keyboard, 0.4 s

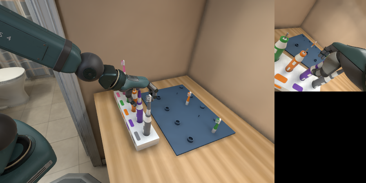R 27 339 391, 25 96 8, 91 -26 32, 50, tips 15 14 124, 21 79 125, 4 79 125. Base. Camera 485, 1 61 79, 100 -2 0

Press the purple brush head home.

> r3 x1
